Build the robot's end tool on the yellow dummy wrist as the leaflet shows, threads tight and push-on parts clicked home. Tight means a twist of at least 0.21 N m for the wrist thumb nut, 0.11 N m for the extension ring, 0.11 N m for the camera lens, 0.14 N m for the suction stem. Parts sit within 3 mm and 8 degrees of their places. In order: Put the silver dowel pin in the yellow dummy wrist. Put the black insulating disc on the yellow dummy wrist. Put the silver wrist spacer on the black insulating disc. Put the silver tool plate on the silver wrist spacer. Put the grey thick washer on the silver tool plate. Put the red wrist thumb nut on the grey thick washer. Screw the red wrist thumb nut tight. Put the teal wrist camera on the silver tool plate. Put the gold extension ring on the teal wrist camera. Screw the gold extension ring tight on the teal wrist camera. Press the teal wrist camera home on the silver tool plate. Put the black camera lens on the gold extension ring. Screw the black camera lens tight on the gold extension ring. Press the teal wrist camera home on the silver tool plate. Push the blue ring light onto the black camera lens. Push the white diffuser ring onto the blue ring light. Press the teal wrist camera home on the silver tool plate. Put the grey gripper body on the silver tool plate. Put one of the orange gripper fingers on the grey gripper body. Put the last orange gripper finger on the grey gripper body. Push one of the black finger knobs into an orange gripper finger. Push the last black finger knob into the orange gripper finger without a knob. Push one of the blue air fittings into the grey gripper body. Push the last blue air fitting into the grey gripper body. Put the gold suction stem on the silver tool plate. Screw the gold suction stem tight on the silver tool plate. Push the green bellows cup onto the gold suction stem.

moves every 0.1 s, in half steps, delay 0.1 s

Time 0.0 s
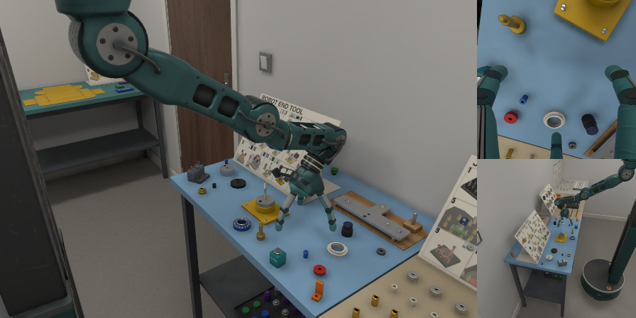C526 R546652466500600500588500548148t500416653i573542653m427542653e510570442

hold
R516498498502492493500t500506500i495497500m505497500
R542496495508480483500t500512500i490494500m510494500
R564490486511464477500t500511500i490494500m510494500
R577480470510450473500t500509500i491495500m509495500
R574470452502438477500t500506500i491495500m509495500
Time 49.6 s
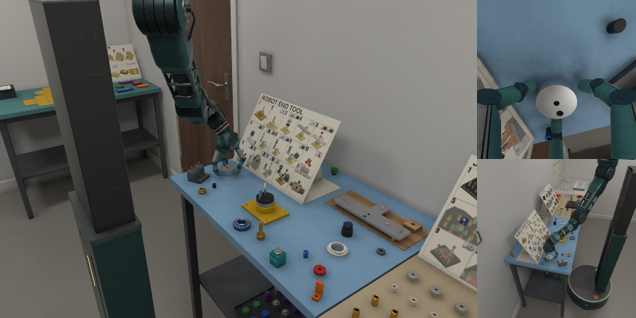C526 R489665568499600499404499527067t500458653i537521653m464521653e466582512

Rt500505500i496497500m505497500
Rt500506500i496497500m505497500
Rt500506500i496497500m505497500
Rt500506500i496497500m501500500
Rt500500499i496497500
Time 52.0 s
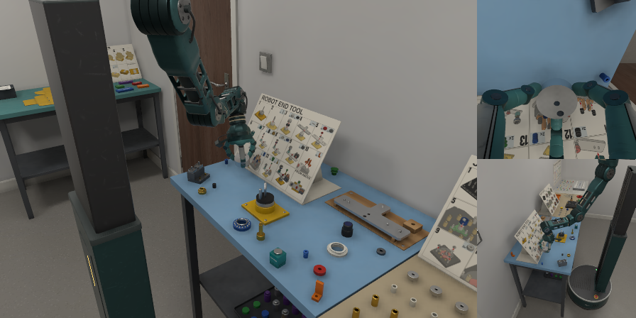C526 R505652565509595528501472596051t500467652i529517652m470517652e478586503

R533486494522572513500
R532484488520574515500
R528484480517574516500
R525484475515572519500
R521484468511572520500
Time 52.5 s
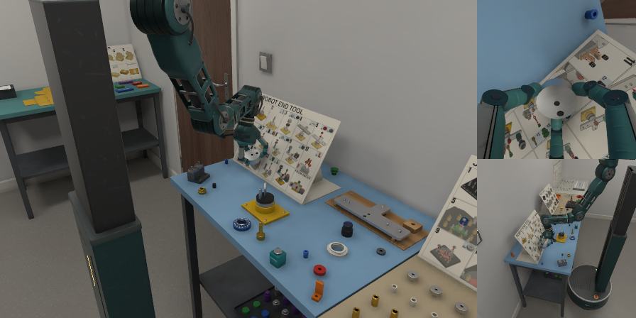C526 R515648561521591535569461561051t500467652i529517652m470517652e482590495

R517482461508572523500
R513480455506572525500
R511480446503572528500
R508480440501572529500
R505480431499572527500i481490493m521487492
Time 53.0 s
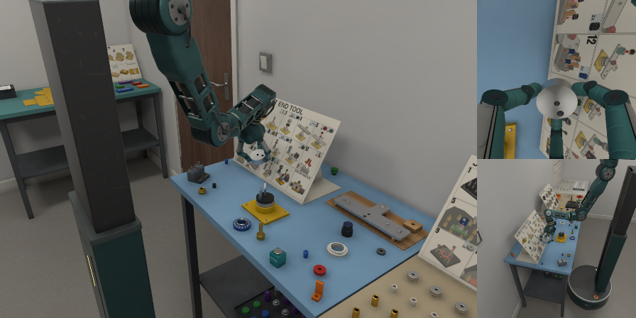C526 R518643548519595525598480500051t500467652i530517652m470518652e482594484

R503478423495572528500i480490493m521487492
R499478414492572527500i480490493m521487492
R495480406488572526500i480490492m521487492
R491482401485572522500i480490492m521487492
R492482403484572519500i480490492m521487492
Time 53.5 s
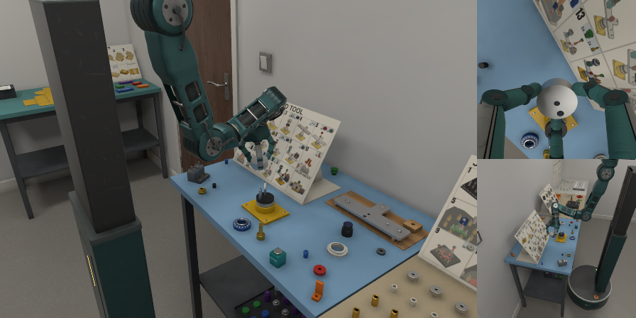C526 R517638524507599508578500438051t500467652i530517652m470518652e476598470

R496484420487572514500i480490492m521487492
R505486439492574508500i480490492m521487492
R512488451495576503500i480491492m521487492
R516490459498576499500i480491492m521487492
R518494466500570498500i480491492m521487492
